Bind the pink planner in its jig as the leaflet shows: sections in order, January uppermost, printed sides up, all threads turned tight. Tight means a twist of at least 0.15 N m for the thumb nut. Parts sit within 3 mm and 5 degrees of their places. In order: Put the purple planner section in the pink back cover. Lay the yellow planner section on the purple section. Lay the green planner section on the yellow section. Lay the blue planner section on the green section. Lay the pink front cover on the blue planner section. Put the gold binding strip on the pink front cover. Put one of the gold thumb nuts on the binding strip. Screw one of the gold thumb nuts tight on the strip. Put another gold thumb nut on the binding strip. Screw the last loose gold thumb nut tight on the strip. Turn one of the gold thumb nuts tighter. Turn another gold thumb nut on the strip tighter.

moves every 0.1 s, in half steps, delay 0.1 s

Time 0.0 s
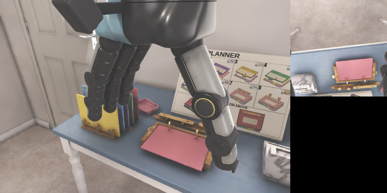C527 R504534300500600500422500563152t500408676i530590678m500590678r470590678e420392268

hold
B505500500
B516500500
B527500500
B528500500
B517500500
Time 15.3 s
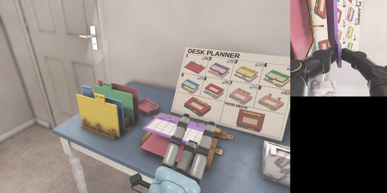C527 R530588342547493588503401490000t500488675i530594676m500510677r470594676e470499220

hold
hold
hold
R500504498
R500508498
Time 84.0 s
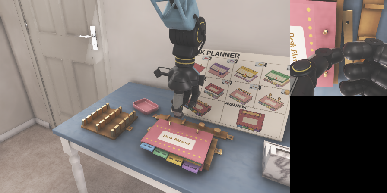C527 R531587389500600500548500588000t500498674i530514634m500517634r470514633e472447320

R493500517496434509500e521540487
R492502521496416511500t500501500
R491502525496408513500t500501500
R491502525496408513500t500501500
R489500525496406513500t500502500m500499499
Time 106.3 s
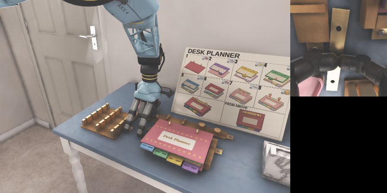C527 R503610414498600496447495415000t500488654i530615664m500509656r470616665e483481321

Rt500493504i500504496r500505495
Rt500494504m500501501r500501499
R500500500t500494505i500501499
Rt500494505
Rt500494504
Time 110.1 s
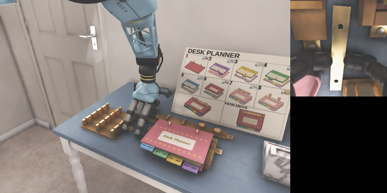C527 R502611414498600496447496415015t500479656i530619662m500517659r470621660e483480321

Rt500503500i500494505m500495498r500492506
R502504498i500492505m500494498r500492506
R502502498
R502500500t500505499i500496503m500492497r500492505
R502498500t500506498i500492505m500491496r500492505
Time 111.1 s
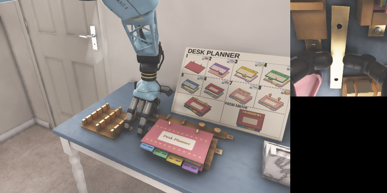C527 R502609414498600495447495415014t500479658i530605671m500516660r470608669e483479321

R500482500t500502499i500500499m500498499r500498501e501494492
R500480500i500505497r500503498
R500478500i500507496r500507496
R500478502i500507496r500508496
R498480500t500501499i500506496m500498499r500507496
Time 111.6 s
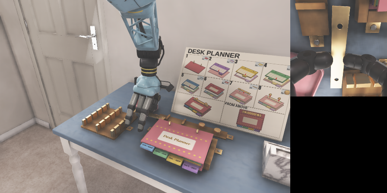C527 R502604414498600496447495415014t500479658i530605671m500517660r470604671e482476320

Ri500506496r500505496
Ri500505497r500504497
Ri500504498r500504497
R500500502t500502499
Ri500499500m500497499r500501500
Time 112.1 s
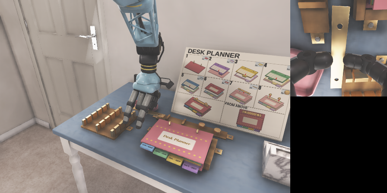C527 R502601414498600496447495415014t500479658i530613666m500517660r470612667e482474319

Rr500499501
R500498500i500498501
R500492500r500499500
R500484500
R498478500i500501500m500498499
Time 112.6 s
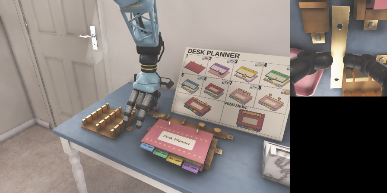C527 R502601414498600496447495415014t500479658i530612666m500517661r470613667e482474320

R498472498i500502499
R500468498r500502499
R502466500i500502498
R502466500r500502499e499488492
R500468500i500502498r500501499
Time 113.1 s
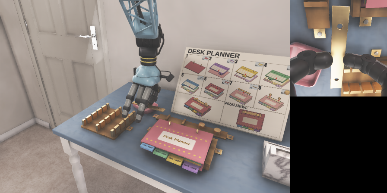C527 R502593414498600496447495415014t500479658i530614666m500517661r470615665e481469318

R500466498r500501499
R500466500
R502468500500504500500
R505476497500514500500
R510482492500526500500
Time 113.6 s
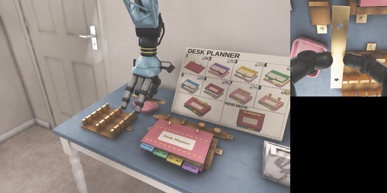C527 R502585414498600496446495416014t500479658i530616664m500517661r470616664e480465316

R515490486500540500500
R521496484500552498500e498488489
R524500482500560498500
R522502480500562498500i500501499r500501499
R524500480500560498500
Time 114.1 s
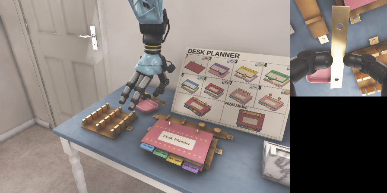C527 R506583412498600497422496437014t500479658i530616664m500517661r470616664e480461314

R524500482500560498500
R524502480500560498500e497488491
R522502482502560498500
R524502480500560498500
R524500480500560498500
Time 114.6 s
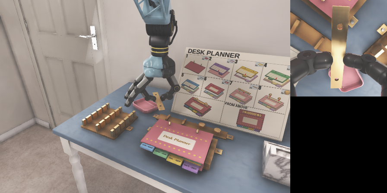C527 R512583407498600498401498487014t500479658i530617663m500517661r470617663e479457313

R522500482500560498500
R524500480500560498500e496488497
R524500482500560498500
R524502480500560500500
R522502482500560500500
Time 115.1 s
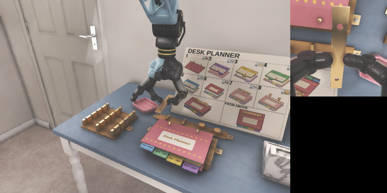C527 R518584401500600499411500546014t500479658i530617663m500517661r470617663e477453313

R522502482500560500500
R522502482500560498500
R524500480500562498500
R524500480500562500500e496492501
R524502480500560500500e498496502
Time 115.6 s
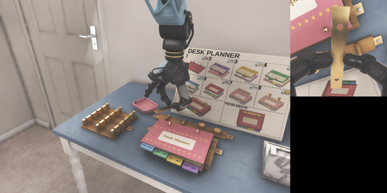C527 R524584396500600500448500586014t500479658i530617663m500517661r470617663e475449315

R524502482500560500500e497496504
R522500482500560500500
R522500482500560500500
R524502480500560500500
R524500482500558500500
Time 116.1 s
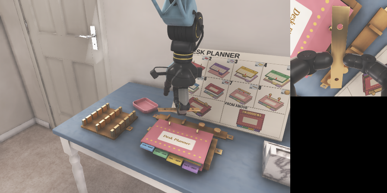C527 R530585391500600500501500600014t500479658i530617663m500517661r470617663e474448316

R522500482500556500500
R517500485500548500500
R512500490500534500500
R507500495500518500500
hold
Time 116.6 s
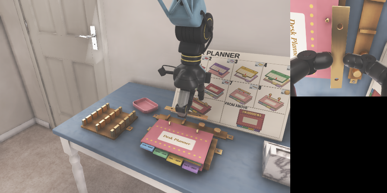C527 R535585387500600500543500590014t500479658i530617663m500517661r470617663e473447318

R500500500500502500500
hold
hold
R500504498503500496500
R498510498505500495500
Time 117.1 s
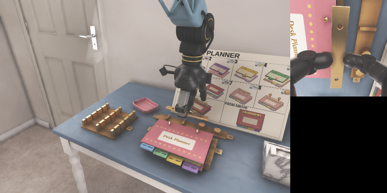C527 R536585387500600500548500588014t500479658i530617663m500517661r470617663e473447319

R496518497507500493500
R496522497507498493500
R498522498505498495500
R498518500503500496500
R500512502
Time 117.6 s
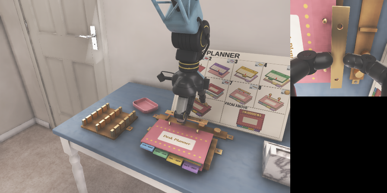C527 R535589386505600505547494588014t500479658i530617663m500517661r470617663e473446317

R500508500
hold
hold
hold
R494502491e503498486
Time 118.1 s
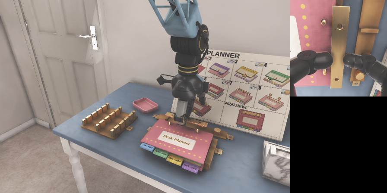C527 R535591386506600505547493588014t500479658i530617663m500517661r470617663e473447318

R489504482e501494482
R488504475e499490484
R489502480
R493504484
R497504491
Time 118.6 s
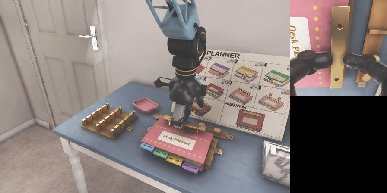C527 R533592382506600505547493588014t500479658i530617663m500517661r470617663e473445315

R498504498500500502500
R498504500
R500506500
R500506500
R500508500
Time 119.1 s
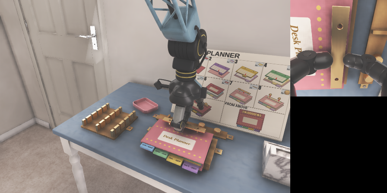C527 R533594381505600505547493588014t500479658i530617663m500517661r470617663e473446314

R500508500
R500510500
R500512500
hold
R500504500
